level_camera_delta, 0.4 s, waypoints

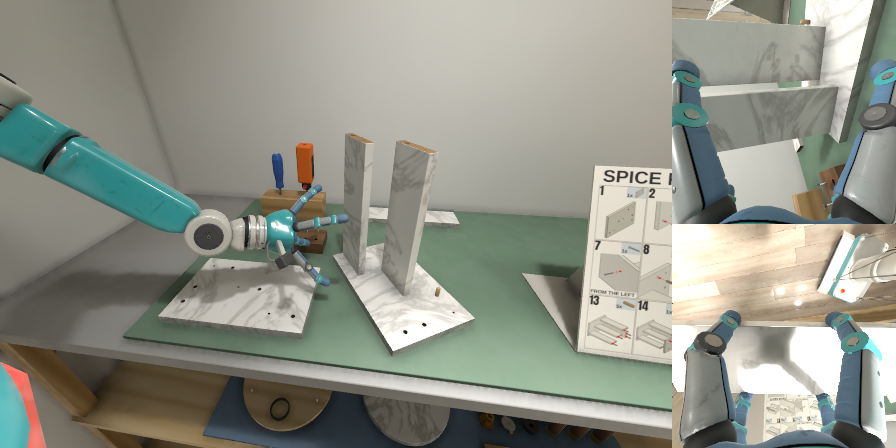R 592 38 -173, 1 100 1, -47 -1 88, 116, tips 0 -66 124, 64 0 124, 0 64 124, -63 0 124. L -17 274 431, 90 24 36, 10 70 -71, 126, tips 0 96 107, 96 0 108, 0 -96 108, -96 0 108. Base. Head 37 30. Camera 399, 0 51 86, 100 0 0

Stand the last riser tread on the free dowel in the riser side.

R500499500500500500485t499541499i432508482m495425476r574507475 L549517521509503474499t500500500i500500500m500500500r499500499 B500500500
